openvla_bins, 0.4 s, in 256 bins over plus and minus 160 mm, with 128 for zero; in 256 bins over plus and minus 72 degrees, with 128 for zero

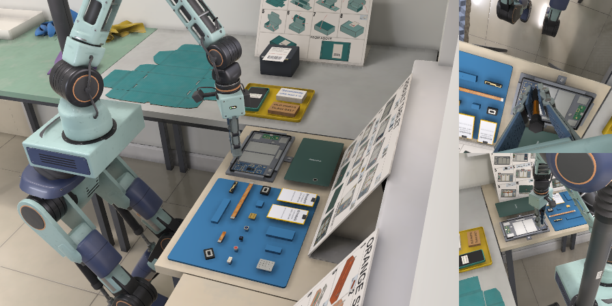R 17 -15 1424, 11 82 56, -18 -54 82, 11. Base. Camera 1642, -8 -82 -57

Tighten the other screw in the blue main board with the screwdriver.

128 128 128 129 131 130 11 128 128 128
